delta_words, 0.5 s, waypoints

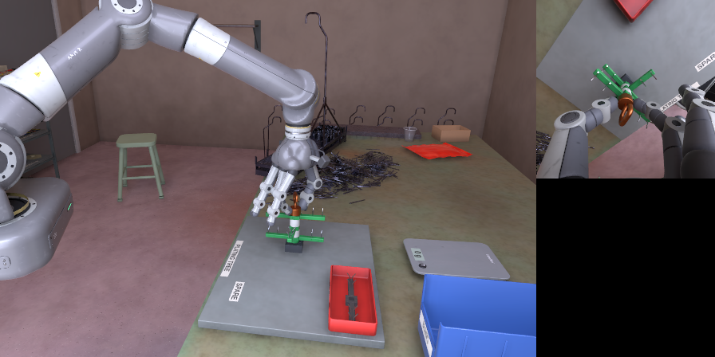R 71 431 952, 0 100 0, -83 0 -56, 24, tips 0 -25 176, 30 96 176, 0 22 178, -30 101 175. Base. Camera 574, 0 36 93, 100 -1 0

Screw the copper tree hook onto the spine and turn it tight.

R right 0 cw 5 open 14t500493500i500520488m500507500r500514490 B500500500
